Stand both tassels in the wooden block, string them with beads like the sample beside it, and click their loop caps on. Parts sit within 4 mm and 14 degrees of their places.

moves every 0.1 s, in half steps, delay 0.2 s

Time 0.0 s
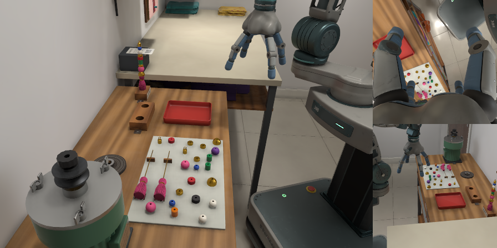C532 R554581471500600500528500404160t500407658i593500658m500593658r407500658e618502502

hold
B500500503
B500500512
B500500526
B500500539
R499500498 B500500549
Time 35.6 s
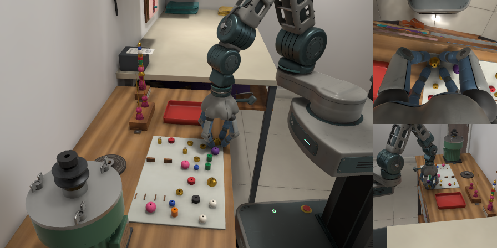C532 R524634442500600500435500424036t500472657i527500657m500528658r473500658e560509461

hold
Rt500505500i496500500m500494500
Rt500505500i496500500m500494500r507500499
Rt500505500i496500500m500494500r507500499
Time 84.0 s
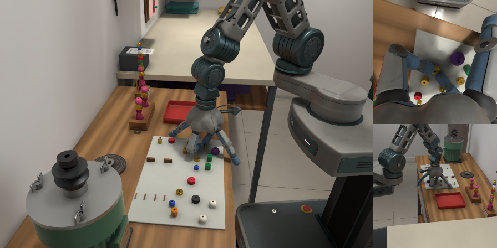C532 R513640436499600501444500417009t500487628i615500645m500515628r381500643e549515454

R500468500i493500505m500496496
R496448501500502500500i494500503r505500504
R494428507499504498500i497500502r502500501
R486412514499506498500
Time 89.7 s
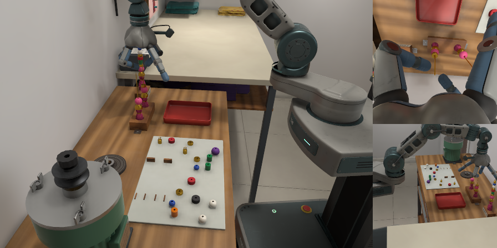C532 R462595491499600501431500428027t500477628i623500639m500523628r376500638e533523479

R527512412502468499500
R531530406500468500500
R531538404499468498500
R531538404499468498500
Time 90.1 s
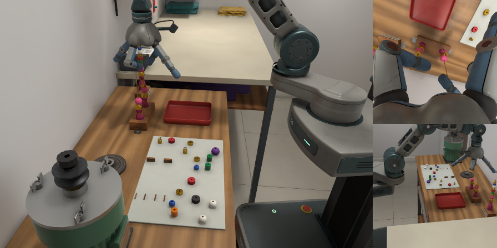C532 R467593476499600501450500413027t500477628i624500638m500523628r376500638e538518474

R530538402500466500500
R532538401500466500500
R531538404497468499500
R531538404497468499500e502506467
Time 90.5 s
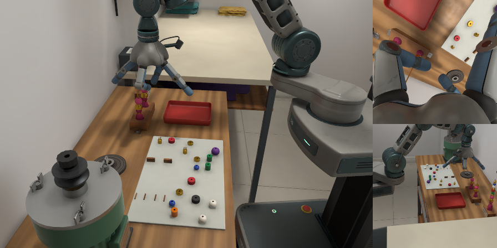C532 R473601455499600501472501404027t500477628i624500638m500523628r376500638e542515466

R531538404500468500500
R531538406500468500500
R530540402500466500500
R531540404499466498500
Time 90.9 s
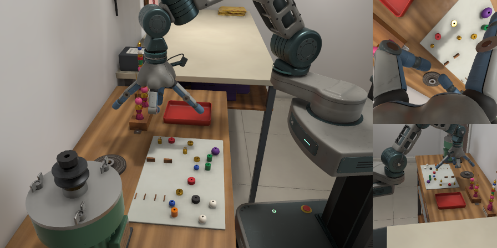C532 R480609435499600501495501400027t500477628i624500638m500523628r376500638e543515458

R531538404497468499500
R531536404498468501500
R531536404500468500500
R531534404500468500500
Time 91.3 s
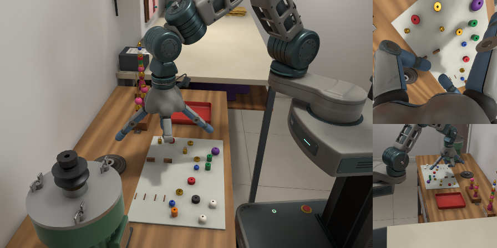C532 R486617415500600500519500402027t500477628i624500638m500523628r376500638e541517448

R529534405500468500500e494522442
R528528414498476501500e497524449
R524520426498488501500
R516512448
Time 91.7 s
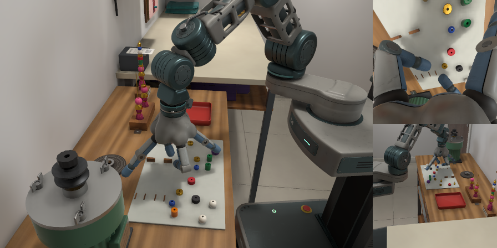C532 R493625395500600501541501409027t500477628i624500638m500523628r376500638e540521436

R507504476
hold
hold
hold
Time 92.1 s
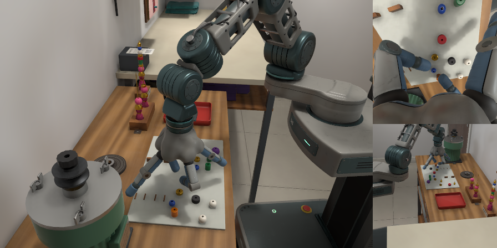C532 R496627386500600500544500410027t500477628i624500638m500523628r376500638e540523429

R500534500
R498566501
R498570501
R500550500
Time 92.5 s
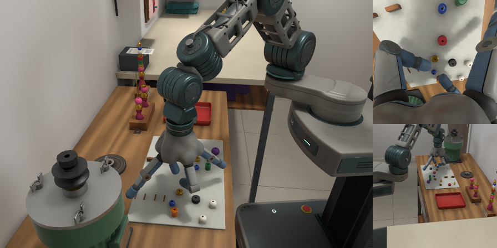C532 R496631386500600500544500410027t500477628i624500638m500523628r376500638e539524428

R503532501
R501522502r501500501
R501518502
Rr502500502
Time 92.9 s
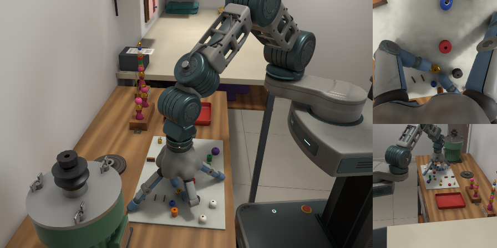C532 R496640386500600500544500410027t500477628i626500636m500523628r375500637e536529425

Ri497500503r502500502
hold
Ri496500504r503500503
Rt500505500i497500503m500495500
Rr503500503
Rt500505500m500495500
Rt500505500m500495500
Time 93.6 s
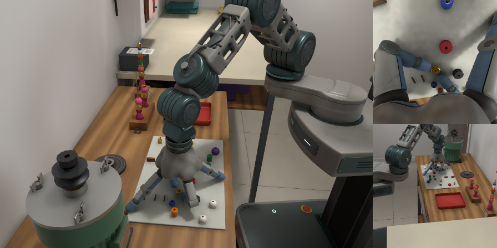C532 R495640386500600500544500410025t500478628i627500635m500522628r373500635e535530425

Rt500505500m500495500
Rt500505500m500495500
Rt500501499m500499499
Rt500501499i496500504m500498498r505500505
